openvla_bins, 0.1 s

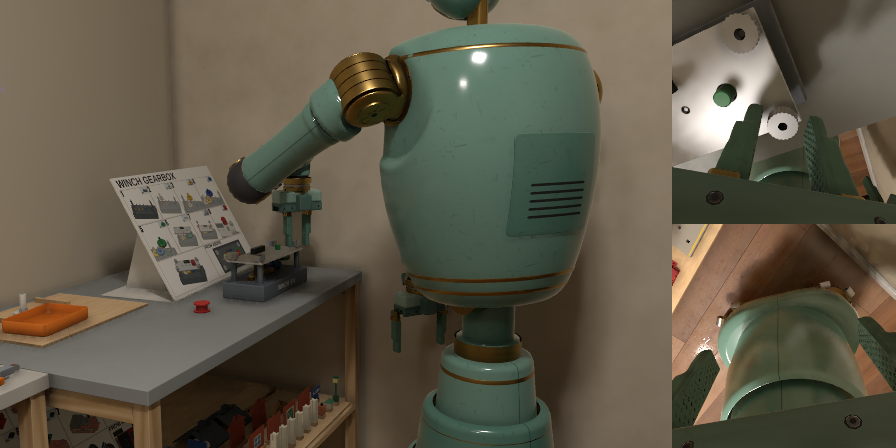R 191 273 1630, 0 99 15, 88 -7 47, 110. L -92 40 1690, 0 99 15, 86 -8 51, 34. Base. Camera 1202, 0 -99 -15

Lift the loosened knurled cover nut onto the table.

128 128 128 128 128 128 255 128 128 128 128 173 135 79 128 128 128
